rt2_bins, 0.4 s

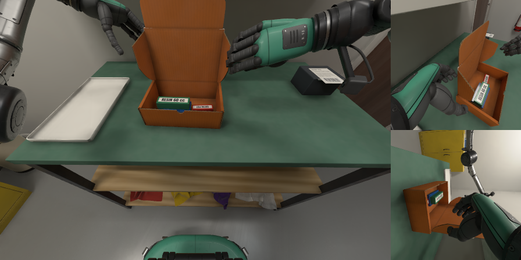R 553 -116 991, 66 40 -64, -40 90 15, 36, tips 15 21 124, 21 72 125, 4 72 125, -12 73 122, -28 75 109. L 652 180 1012, -39 -43 -81, -74 68 0, 75, tips 15 -2 124, 21 -92 125, 3 -92 126, -13 -92 122, -27 -93 108. Base. Head 0 33. Camera 216 0 1146, 64 0 -77, 0 -100 0

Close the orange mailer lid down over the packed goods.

0 142 139 130 128 128 129 160 128 128 128 128 128 128 128 128 128 128 128 128 128 128 128 130 105 128 128 128 128 56 128 128 128 128 128 128 128 128 128 128 128 128 128 128 128 128 128 128 128 128
